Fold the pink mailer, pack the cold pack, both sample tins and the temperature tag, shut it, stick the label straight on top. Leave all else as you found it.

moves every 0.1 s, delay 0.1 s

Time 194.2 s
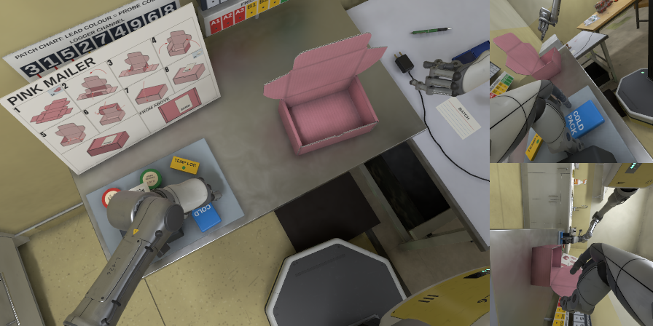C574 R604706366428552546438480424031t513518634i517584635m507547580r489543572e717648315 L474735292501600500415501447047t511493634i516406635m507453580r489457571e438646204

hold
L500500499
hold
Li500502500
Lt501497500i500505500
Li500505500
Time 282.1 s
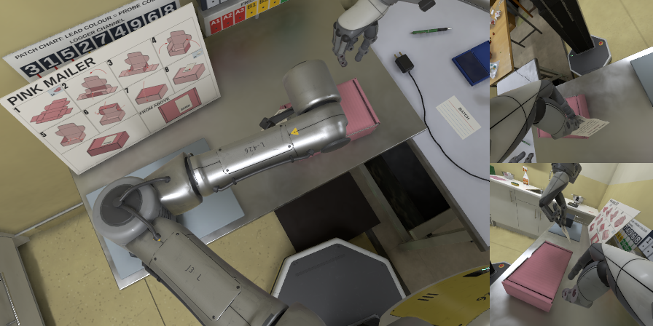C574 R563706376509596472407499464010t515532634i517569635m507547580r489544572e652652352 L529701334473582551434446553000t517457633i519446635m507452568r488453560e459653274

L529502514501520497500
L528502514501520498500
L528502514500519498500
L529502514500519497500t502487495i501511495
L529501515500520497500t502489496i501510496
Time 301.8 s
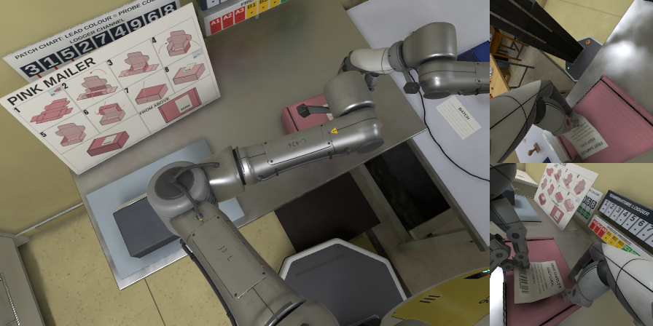C574 R564721362492598483410500543011t515531635i516568635m507547580r489543571e677668338 L559718337511580558463449578000t518454634i518443635m507453571r489455562e475665283

Ri500503500 Lt503473487r500499499
Lt503473487m500499499
Rt500502500 Lt503473487m500499499
Rt500503499i500499500 Lt503473487
Rt501509498i501492499m500500497r500501498 Lt503473487
Rt501517496i502486496r500500497 Lt503474487
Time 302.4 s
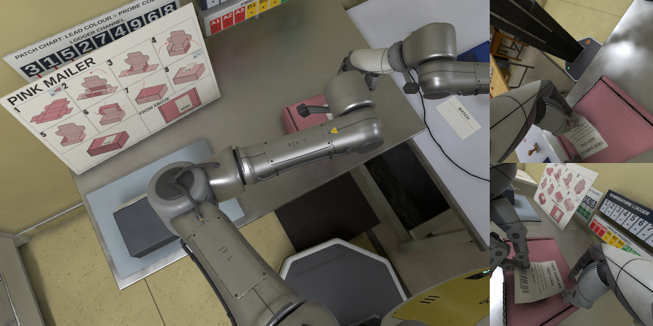C574 R564721362492598483410500543011t515531634i517569634m507547580r489543571e677668338 L559718337511581558463449578000t518454634i518443635m507451568r489454561e475665283

R502512497t502521494i503482494m500500496r500500497 L499500501t503474487
Rt500512496i502486495m500500497r500500497 Lt503474487
Rt499502500i500497500m500500497r500500497 Lt503474488
Rt498498501i500501501m500500497r500500497 L499499499t503474488
Rt498495502i499504502m500500497r500501497 Lt503474487
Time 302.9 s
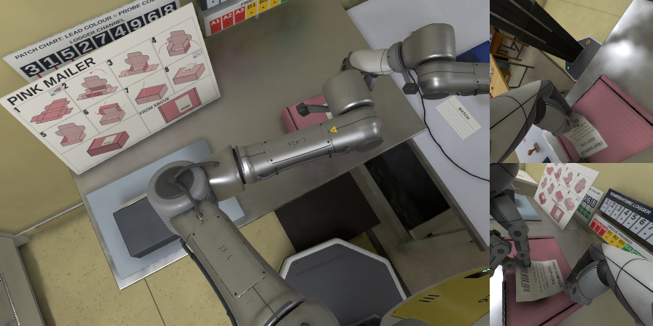C574 R564722362492598482410500543000t518546630i518557631m507548575r489544566e677668338 L559718338511581558463449578000t518454634i518443635m507451568r489454561e475665283

Rt498493503i499506503m500500497r500501497 Lt503474487
R501503497t499499501i500500501m500500497r500501498 Lt503474487
R501494497t500509498i502491497r500501499 Lt503474487
R503490497t501517493i503484492m500500498 Lt503474488
R507491495t501517493i503483492r500501499 Lt503474488
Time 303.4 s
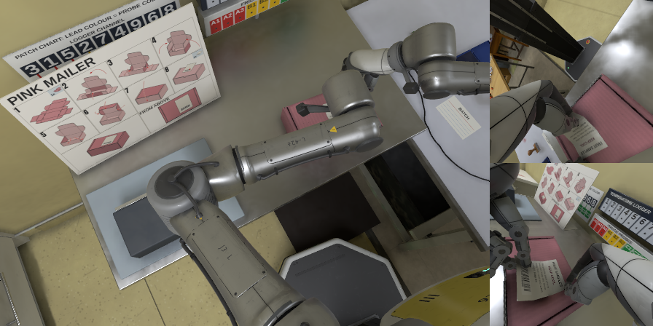C574 R565722362493598482410501543000t518544631i519557632m507548570r489545562e677668338 L559718338511581558463449578000t518453633i518443635m507451568r489454561e475665283

R512496493t501517492i503483492m500501498r500501498 Lt503474487i506527485
R514498493500499500500t498491504i498508504m499499511r500498509 Lt503474487
R510501495t499494504i499505504 Lt503474488
R505507497t499497503i499503503 Lt503474487
R501511498t500503501i500497501 Lt503474487
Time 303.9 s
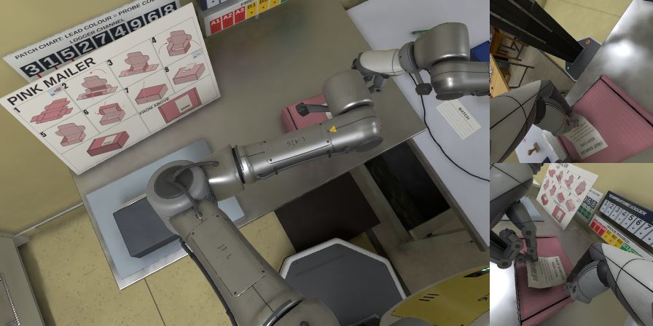C574 R570720360493598482409501542000t517541634i517561635m506546578r489543569e682666337 L559718338511581558463449578000t518454634i518444635m507451568r489454561e474665283

R499511499t501505500i501494500 Lt503474487
R500499498t501504499i501495499 Lt503474487
Rt502516494i503485494m501500497r500500498 Lt503474487
Rt503526489i505474488r500500497 Lt502473487i505527486
Rt503530486i505471485m500500496r500500497 Lt502473487
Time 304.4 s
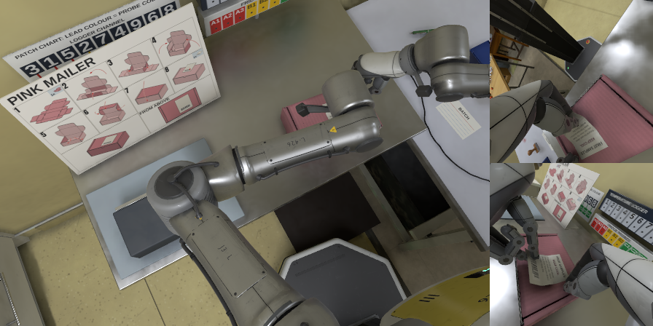C574 R570721360493598481409501542000t517544634i518556635m506547580r489543571e682666336 L559718338511581558463449578000t518454633i518444635m507451568r489454561e475665283

Rt506528486i505472485m500500497r500500497 Lt502474487
R500500498t505523489i505477488m500500497r500500497 L499498498t503474488
R500505499t503514493i503486493m500500497r500500497 L498494501t503474488
R501510500t501505497i502495498m500500497r500501497 L497490504t503474488
R501511499i501495498m500500497r500501497 L496489508t503474488
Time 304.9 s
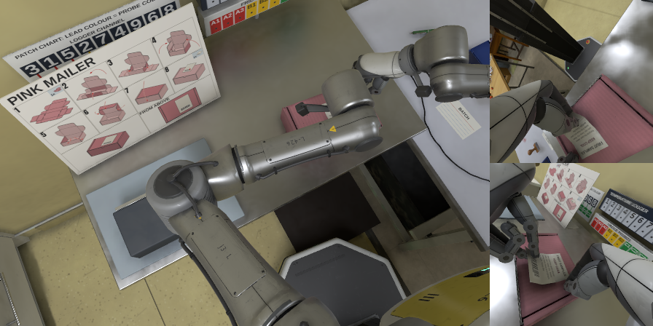C574 R570721360493598482409501542000t518545634i519555635m507547574r489543565e682667336 L558717338511581558463449578000t518454634i519443635m507451568r489454561e474664283

Rt504517493i501484493m500500497 L496490510t503474488
Rt506528487i504474486m500501497r500501498 L497492508t503474488
L499494503t503474488
Rm500501498r500501498 L500495500t503474487
Rt506528488r500501499 L500495499t503474487
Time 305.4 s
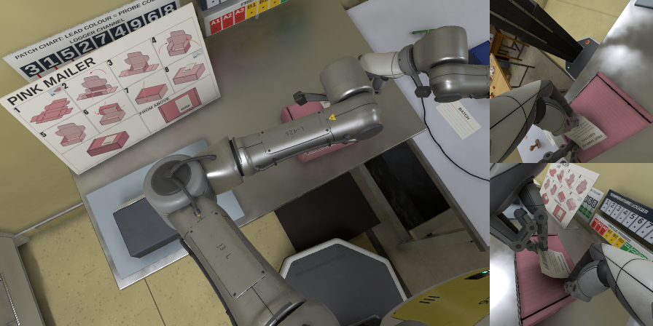C574 R570722360492598482409500542000t518544633i518554634m507548570r489545562e682667336 L557712342511581558463449578000t518454634i519443635m507451568r489454561e474661285

L500495498t503474487
Rt503529487i505473486m500500499 L500496498t503474488
Rt503529487 L500497499t503474488
Rt503529487 Lt503474488
Rt503529487 Lt503474487
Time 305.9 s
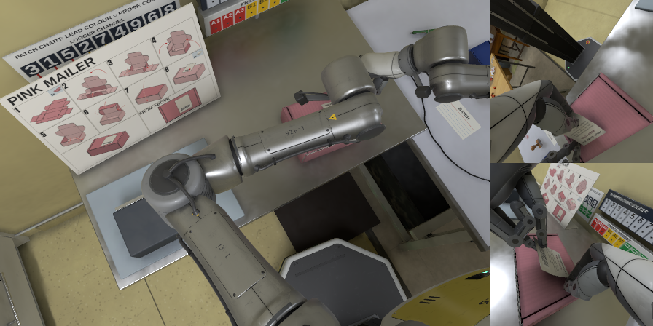C574 R570722360492598482409501542000t518545634i519554635m507548568r489546561e682667336 L557710341511580558463449578000t518453634i519443635m507451568r489454561e474660285

R502511499t503529487 Lt503474487
Rt503529487 Lt503474487
Rt503529487 Lt503474488
Rt503529487 L500499501t503474488
Rt503528487 L499495502t503474487
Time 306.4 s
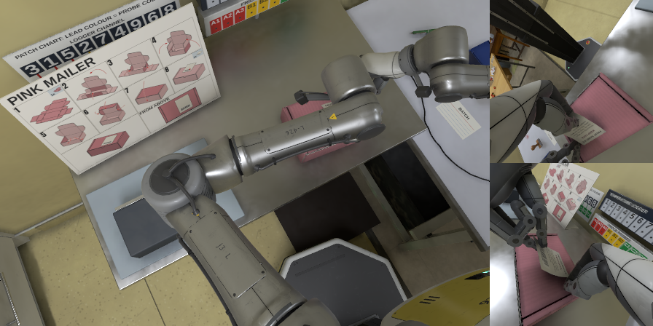C574 R570721360492598482409501542000t518545634i519555635m507548568r489546561e682667336 L557710341511580558463449578000t518453634i519443635m507451568r489454561e474660285

R502509499t503528486 L498491504t503474487
R503499500t503528486 L497489505t503474487
R504489501500499500500t503528486 L496489506t503474487
R501485504500493501500t503528487i505472485 L496491506501499500500t503474488
R497487505499486501500t503528487r500501499 L495494505501498499500t503474488
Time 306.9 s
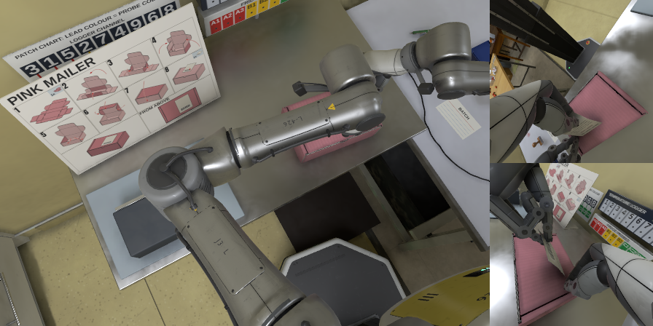C574 R571719361493598481409501541000t518546634i519555635m507548568r489546561e683665336 L556706344511581558462449578000t518453634i519443635m507451568r489454561e473657286

R494491506499482500500t503528487 L494495505t503474488
R493492507499481500500t503528486 L494496506500498499500t503474487
R493493508499481501500t503528486 L496498504t503474487
R493493508499481501500t503528486 L498499501t503474487
R494493507499482501500 Lt503474488
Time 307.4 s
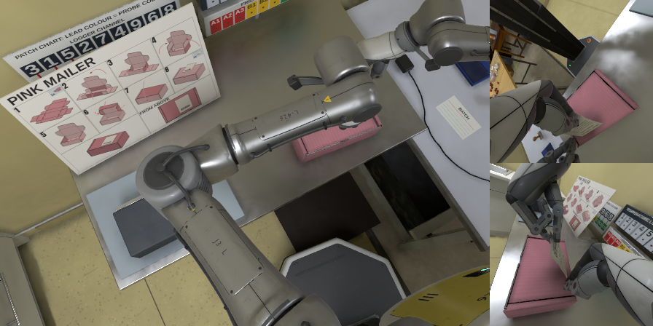C574 R569716365498598478400500510000t518546634i518555635m507548568r489547560e677655344 L554705347511580559460450576000t518453634i519443635m507451568r489454561e473656286

R493492507499482500500t504519491i504480490m500501498r499501498 Lt503474488i505528485
R494493507499481500500t502510495i502489495m500501497 Lt503474488
R493493507499481500500t500501498i501498499r500501498 Lt503474487
R493494507499481500500t500501499i501500500m500500501r500499501 Lt503474487
R493493507499483500500t500501499m500499505r500498504 Lt503474488
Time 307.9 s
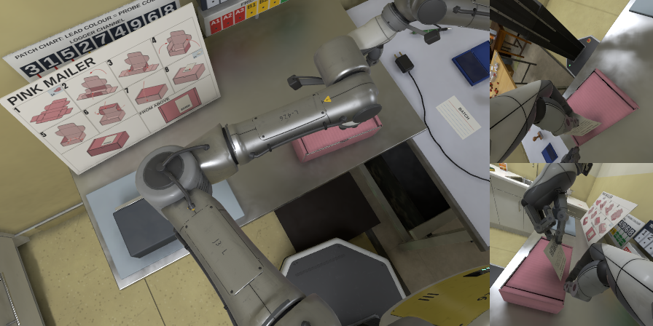C574 R566712369504597477403499477000t517544633i518556635m507549565r489547558e666652349 L554704347511580559460449576000t518454634i518443635m507451568r489454561e472656286

R496496503499489500500m500498506r500498505 Lt503474488
Rm500499505r500499504 Lt503474488
Rr500499503 Lt503474488
R500499498501500500500t499494501i499503501m500499509r500498508 Lt503474487
R500499499t499497501i499501501 Lt503474487
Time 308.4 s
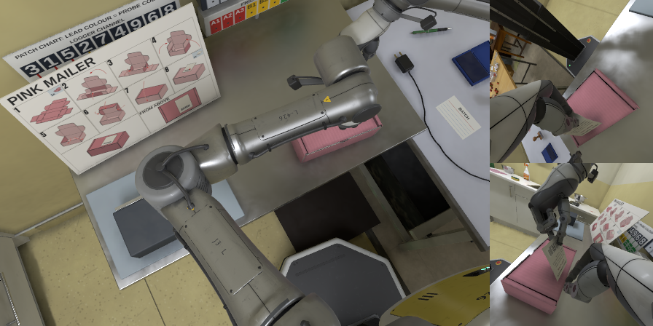C574 R564711371507597477407498464000t517542633i519557636m507547574r489544566e658652351 L554704347511580559460449576000t518454634i518443635m507451568r489454561e472656286

Rt500499501m500500506 Lt503474488
Ri500498499 Lt503474488
Rt500502500i500498499 L500500498t503474488
Rt500503500i500499500 Lt503474488
Ri500499500 Lt503474487
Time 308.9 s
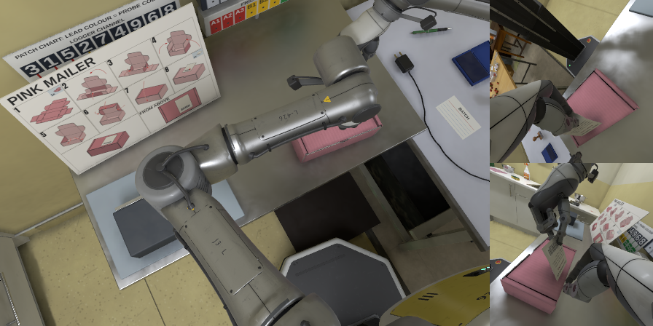C574 R564711371507597477407498464000t517541634i518557636m507547580r489543571e658652351 L553705347511580559460449576000t518454634i518443635m507451568r489454561e472656286

Rt500503500 Lt503474487
Rt500500499i500498500 Lt503474488
Rt501511496i502487495m500500498r500500499 Lt503474488
Rt502522491i504476489m500500496r500500497 L500501499500499500500t503474488
Rt503526490i505475488 L501506501500497500500t503474488
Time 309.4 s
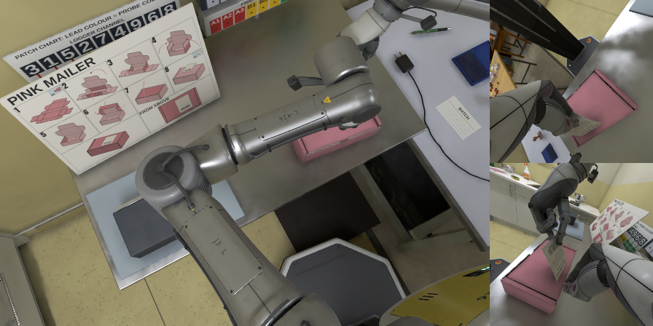C574 R564711371507597477407498464000t517542634i518553635m507547579r489543570e658652351 L554705347511580559460449576000t518454634i518443635m507451568r489454561e472656286

Rt503514495i502489495m500500497r500500497 L502510499500497500500t503474487
Rt501507498i501494498m500500497r500500497 L504511493501498500500t503474487
Rt501502499i501498499m500500497r500500497 L505511488t503474488
Rm500500497r500501497 L505512486t503474488
R495502492i500498499m500501497 L503513488500500500500t503474488
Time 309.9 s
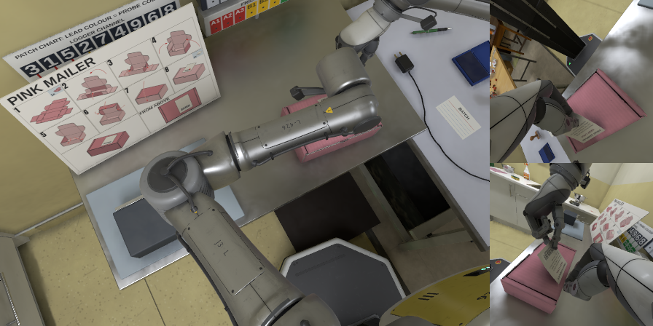C574 R564711371507597477407498464000t517542634i519554635m507547573r489543565e658652351 L555710345508580560457449574000t518454634i518443635m507451567r489454561e473660285

R486507481t501503499i500501500m500500501r500501500e492504500 L503514490t503474488
R478511472i500501500r500500502 L502515492t503474488
R476512469m500500503 L502516494t503474487
R481510475t501504498 L501513496t503474487
R491504486500500500500m500500501 Lt503474488
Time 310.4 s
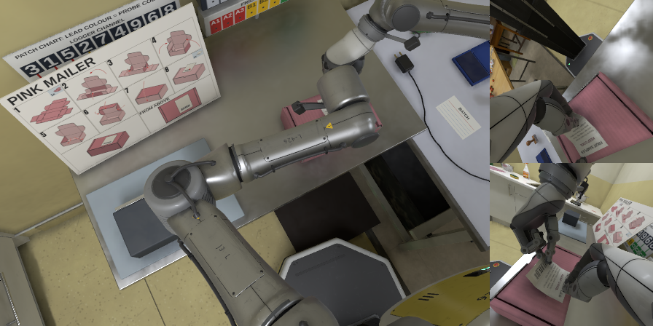C574 R556716360507597477407499464000t517541634i519553635m507547574r489544566e655654351 L556718341508580559457449575000t518454634i518443635m507451567r489454561e474665282

Lt503474488
R501499499m500500499 L500499499t503474488
Lt503474488
Lt503474487
Lt503474487
R498503496 Lt503474488
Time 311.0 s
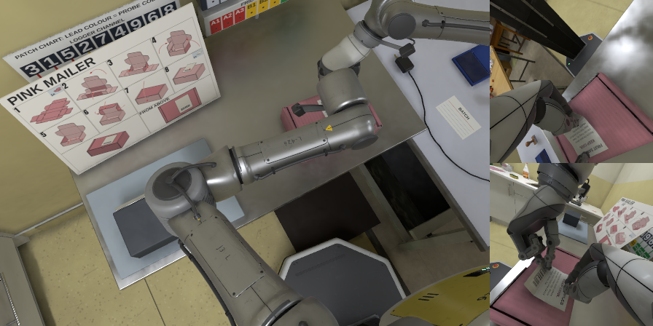C574 R555717358507597477407499464000t517541634i519553635m507548574r489544566e654656350 L557719341508580559457449575000t518454634i518443635m507451567r489454561e474666282

R495510491 Lt503474488
R494514490t501503499r500500499 Lt503474488
R496512493 Lt503474488
R499509497500500500500 Lt503474487
R501510498t502508497i501497498r500500501 Lt503474487
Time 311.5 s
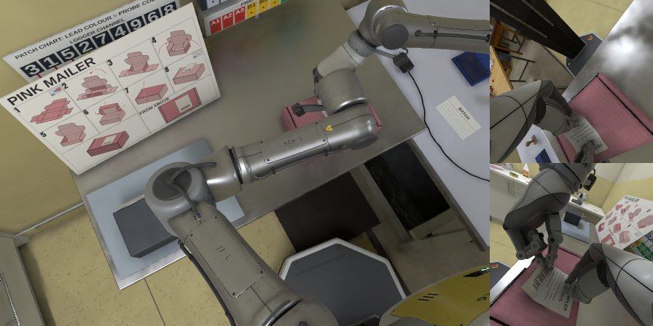C574 R553721356507597477407499464000t517540633i519553635m507548574r489544565e652659350 L557719341508580560457449575000t518454634i518443635m507451567r489454561e474665282

R501511498t504518493i503487493r500501500 Lt503474488
Rt506527487i505477486m500500498r500501498 Lt503474488
Ri501478486m500500497r500501497 Lt503474488
Rt505523488i498482489m500500497r500501497 Lt503474488
Rt505523490i504478488m500500497r500501497 Lt503474487
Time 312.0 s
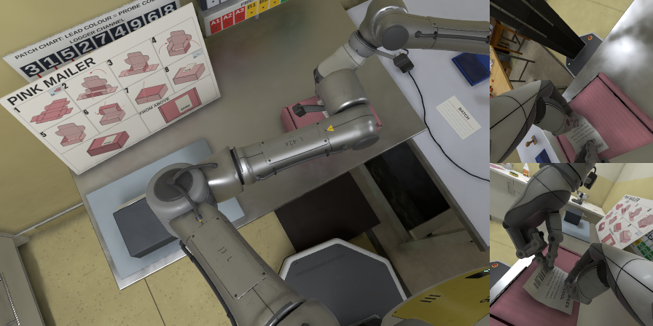C574 R553722356508597477407499464000t518544632i519553634m507548572r489545563e652659349 L557719341508580560457449574000t518454634i518443635m507451567r489454561e474666282

Rt504519493i505482492m500501498 Lt503474487
Rt503515496i503487495r501500500 Lt503474488
Rt502510499i502492498m500500501r500499502 Lt503474488
Rt501507500i499496499m500499503r500499504 Lt503474488
Rt501507499i494495498m500499504 Lt503474488
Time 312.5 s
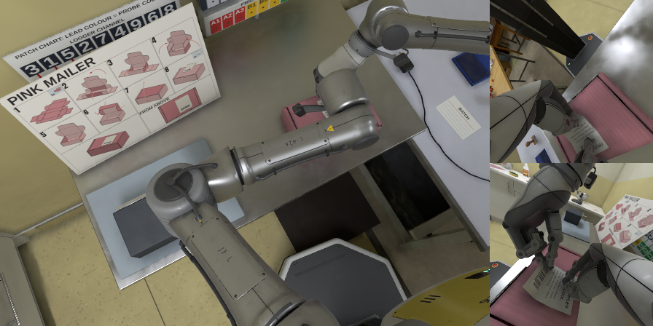C574 R553721356508597477407499464000t518545632i524554635m507548570r489545562e652659349 L557719341508580560457449574000t518454634i518443635m507451567r489454561e474666282

Rt501508498i498491496 Lt503474488
Rt502510497i501489496r500499501 L498499500501498498500t502486495i503515494
Rt502512497i501488496 L496499501502496494500t500500499i500501500
Rt503513496i502487495 L494499501503494492500t500501500i499500500
Rt501514496i502485494 L492499501504493491500t500501500i499500500
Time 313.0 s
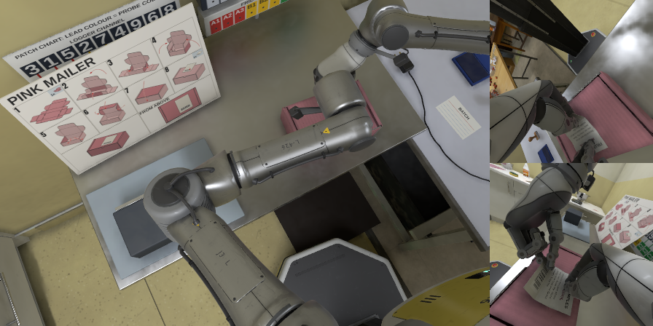C574 R553721356507597477407499464000t518544633i518555635m507547573r489544565e652659350 L556719341510578561452450572000t518455634i519442636m507451567r489454561e473667280

Rt501512497i502488496r500501499 L494499499503494492500i500500499
Rt501512496i501488495 L498500494502496494500t500501500i500500499
Rt501510498i500491497r500501500 L501500489501497497500t499505500i500498499m500500501
Rt502519493i502480492r500500501 L503500487501498498500t498510500i499492499m500500502r500502505
Rt502520493i503479491m500500499r500500499 L504500486501498498500t498510500i499489499m500502507r500501506
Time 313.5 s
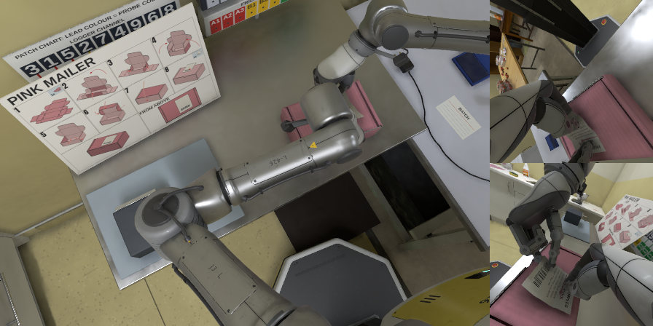C574 R553721356508597477407499464000t518546634i519556636m507547573r489545565e652659350 L556718339512575565441452565000t517458634i517439635m507451568r489454561e469671273

Rt502520492i504477490m500500498 L504499486m500503507r500501506
Rt501510497i502488496m500500499r500500499 L504500489i499498501m500501507r500501506
Rt502522491i504477490 L503500491i500501501m499499504
Rt503524490i505474488m500500499r500500499 L503500491m499499504r500501503
Rt502522491i504476489m500501498 L503500490
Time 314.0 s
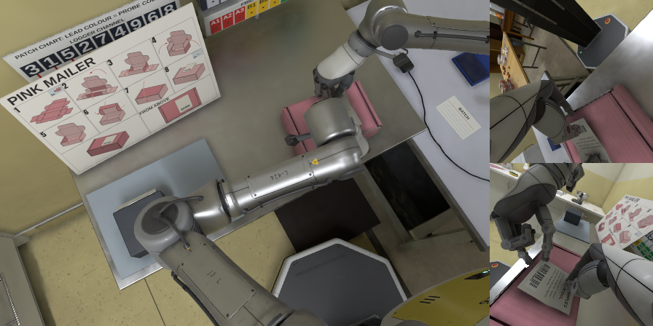C574 R553721356508597477407499464000t518546634i519556636m507547572r489545564e652659350 L558718333512574566440453564009t516467634i516430635m507453577r489456570e468674269

Rt502521491 L503500492m500500502
Rt505525488i505473486r500501499
Rt506526487i506471485m500500499r500501498 L500500499m500500501
Rt503528486i506469484m500500498
Rt503528487
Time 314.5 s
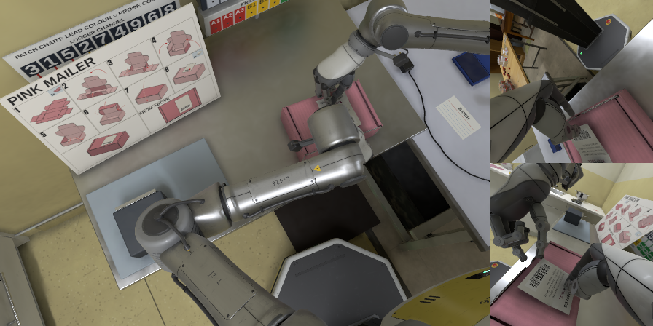C574 R553721356508597477407499464000t518546634i518555636m507548570r489546562e652659350 L559718331512574566440453564009t516467634i517431635m507453580r489457571e469675268

Rt503528487
Rt503528487
Rt503528487r500501499
Rt503528487
Rt503528487 L499500500
Rt503528487
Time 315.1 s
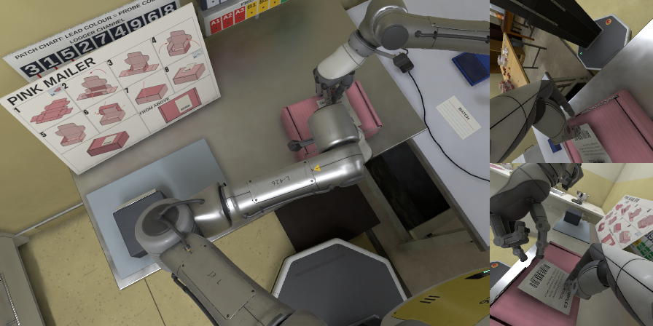C574 R553721356507597477407499464000t518546634i518555636m507548568r489547560e652659350 L559718331513574566440453564009t516467634i517431635m507453580r489457571e469675268

Rt503528487
Rt503528487 L499500500
Rt503528487
Rt503528487 L498498499
Rt503528487 L491488493e492496495
R501509498t503528487 L483478486
R500498498t503528487 L473475481
R501487496t503528487 L467477481
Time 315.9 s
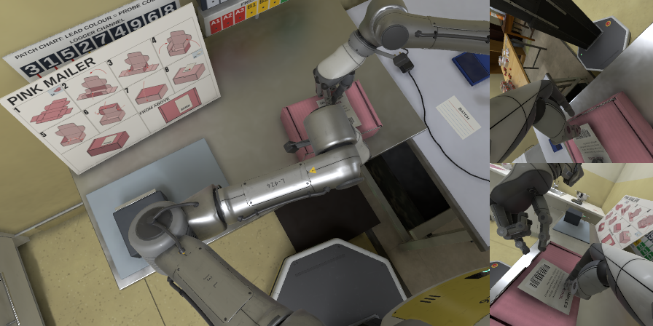C574 R553721356507597477407499464000t518546634i518555636m507548568r489547560e652659350 L556714328512574566440453564009t516467634i517431635m507453580r489457571e465673266

R505485486t503528487e511492501 L461481481
R511491476t503528487e515495499 L459484480
R510503478t503528487 L458485480
R505512489t503528486 L457486482
R501517496t503528486 L456487484
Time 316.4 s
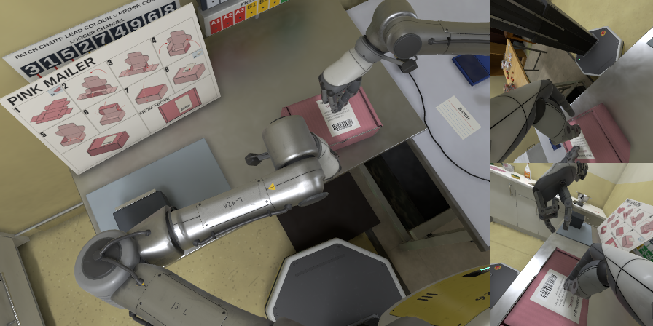C574 R556718349508597477407499464000t518546634i518555636m507548568r489547560e658657349 L536704319513574566440453564009t516467634i517431635m507453580r489457571e449661251

R500515499t503528486 L458489485
R501509499t505524489i505473487m500501498r500500499 L473493490
Rt506527487i506470485
Rt503528487m500500499
Rt503528487i506469484m500500501
